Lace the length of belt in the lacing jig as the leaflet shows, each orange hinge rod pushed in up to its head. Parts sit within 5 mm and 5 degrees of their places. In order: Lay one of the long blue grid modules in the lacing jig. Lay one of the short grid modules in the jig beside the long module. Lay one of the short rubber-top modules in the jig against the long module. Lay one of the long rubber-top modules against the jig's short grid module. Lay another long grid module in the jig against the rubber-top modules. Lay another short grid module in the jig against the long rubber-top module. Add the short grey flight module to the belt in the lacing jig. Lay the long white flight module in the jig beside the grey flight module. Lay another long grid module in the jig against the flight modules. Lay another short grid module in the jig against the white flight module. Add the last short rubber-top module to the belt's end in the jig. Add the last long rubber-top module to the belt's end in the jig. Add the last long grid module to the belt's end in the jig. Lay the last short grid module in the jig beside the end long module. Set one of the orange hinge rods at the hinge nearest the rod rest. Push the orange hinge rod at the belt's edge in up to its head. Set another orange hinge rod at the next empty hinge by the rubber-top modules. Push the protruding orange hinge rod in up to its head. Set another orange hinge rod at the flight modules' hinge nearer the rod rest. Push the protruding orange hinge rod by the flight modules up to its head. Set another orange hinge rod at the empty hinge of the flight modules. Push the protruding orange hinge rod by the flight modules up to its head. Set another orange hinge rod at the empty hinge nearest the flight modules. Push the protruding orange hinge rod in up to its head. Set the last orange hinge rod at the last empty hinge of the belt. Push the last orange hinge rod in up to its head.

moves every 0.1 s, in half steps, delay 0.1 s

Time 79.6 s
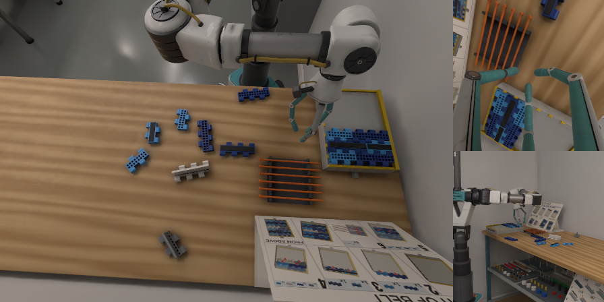C570 R552645315495596473522527594032t500471699i517510699m483510699e470581348

R366496477507534499500
R366496477507534499500
R366496477506534498500
R366496477506534498500
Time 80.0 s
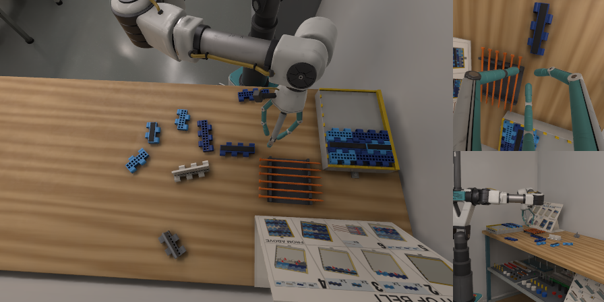C570 R529645311491597479540522589032t500471699i517510699m483510699e454579357

R364496478506534498500
R364498478506534498500
R365496475506534495500
R363496476505534496500
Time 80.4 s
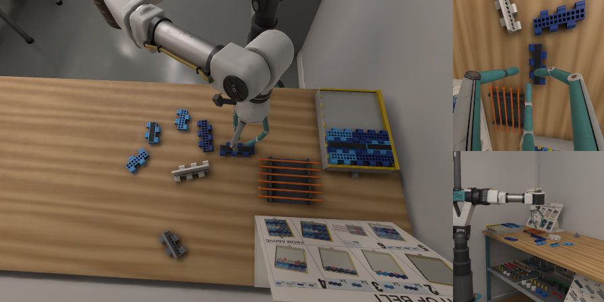C570 R505645307490598485558518579032t500471699i517510699m483510699e440576368

R363496476505534496500
R364496478505534496500
R366496477505534496500
R364496478503534495500e470492539
